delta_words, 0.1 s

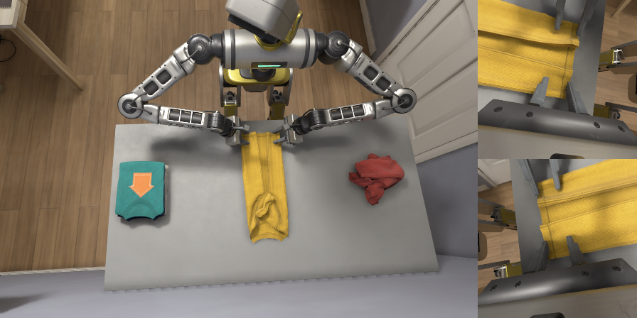R 72 1081 384, 57 82 3, 5 0 -100, 35. L 199 1082 390, -57 82 -3, -5 0 100, 34. Base. Camera 1902, 4 96 26, 100 -4 0

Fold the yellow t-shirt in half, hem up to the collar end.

R down 3 L down 3 tipaway 0 close 1 B500500500
